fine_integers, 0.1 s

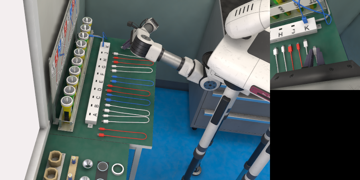R 792 -132 821, 51 28 -81, 47 -88 0, 11. Base. Camera 24 1297 2285, 28 -60 -75, -84 -53 12
79191,-13209,82089,-27694,-6992,-8926,1138,0,0,0

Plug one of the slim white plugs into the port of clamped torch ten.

79534,-13757,83089,-27642,-7107,-8909,0,-7,-1,-1
